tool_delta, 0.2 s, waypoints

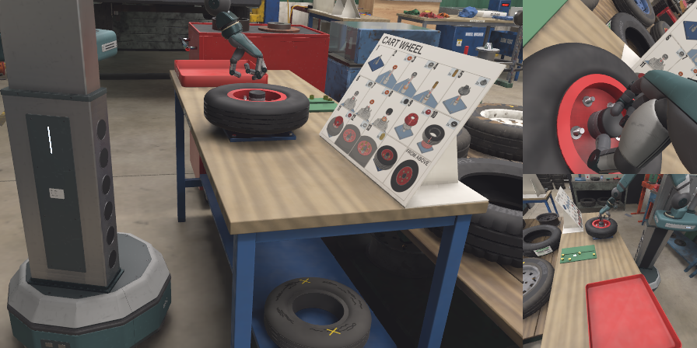R -33 310 1473, -11 99 -10, 99 11 -3, 18, tips 17 24 107, 17 70 108, 6 44 74. Base. Camera 1261, 2 39 92, 100 -5 0

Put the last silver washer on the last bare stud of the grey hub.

R500500494494506510499t499500500i500500500m500500500 B499500500
